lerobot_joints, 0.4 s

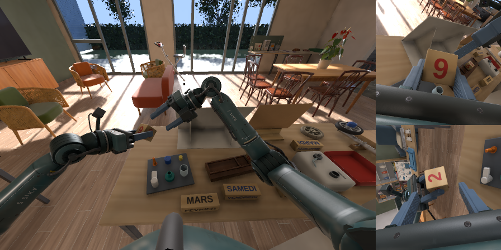R joints 55 11 -32 88 -96 87 41, 494 48 316, -5 83 -55, 21 -53 -82, 73. L joints 25 48 -25 126 -119 46 17, 483 114 278, 62 -70 -35, -64 -71 29, 47. Torso joints 424. Base. Camera 116 -9 585, 79 -8 -61, -10 -99 0
{"right_j1.pos": 55.2, "right_j2.pos": 10.6, "right_j3.pos": -32.1, "right_j4.pos": 87.9, "right_j5.pos": -96.4, "right_j6.pos": 86.8, "right_j7.pos": 41.4, "right_grip.pos": 67, "left_j1.pos": 24.5, "left_j2.pos": 47.5, "left_j3.pos": -25.2, "left_j4.pos": 126.0, "left_j5.pos": -118.6, "left_j6.pos": 46.2, "left_j7.pos": 17.1, "left_grip.pos": 43, "t1.pos": 423.5, "forward.pos": 0.0, "left.pos": 0.0, "turn_left.pos": 0.0}

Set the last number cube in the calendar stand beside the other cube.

{"right_j1.pos": 54.4, "right_j2.pos": 7.6, "right_j3.pos": -34.8, "right_j4.pos": 86.0, "right_j5.pos": -98.8, "right_j6.pos": 83.7, "right_j7.pos": 41.1, "right_grip.pos": 67, "left_j1.pos": 24.5, "left_j2.pos": 47.6, "left_j3.pos": -25.2, "left_j4.pos": 126.1, "left_j5.pos": -118.6, "left_j6.pos": 46.1, "left_j7.pos": 17.1, "left_grip.pos": 34, "t1.pos": 423.5, "forward.pos": -0.1, "left.pos": 0.1, "turn_left.pos": 0.0}
